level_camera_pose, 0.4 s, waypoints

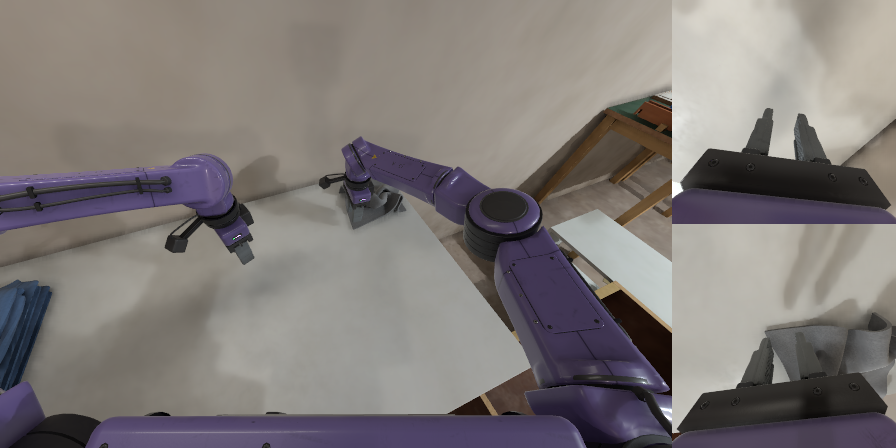R 57 581 502, 0 100 0, -26 0 96, 33. L -209 475 298, 0 100 0, -66 0 75, 32. Base. Head 0 52. Camera 1426, 0 78 62, 100 0 0
R514645376500600500474500596033 L448619324500600500434500575032 B500500500 E500500

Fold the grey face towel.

R514652376 L448619325
